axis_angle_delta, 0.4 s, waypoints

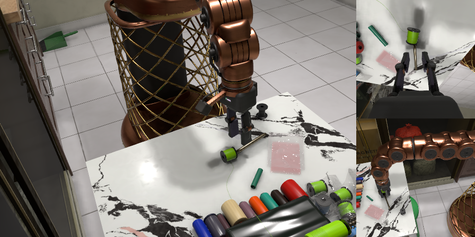R 797 -92 714, 6 2 -100, -97 -23 -7, 30. Camera 1366 -420 1281, -75 24 -61, 38 92 -11

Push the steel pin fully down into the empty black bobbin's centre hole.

position: 0.4 0.0 -3.5; rotation: -0.09 -1.00 -0.04 0.3
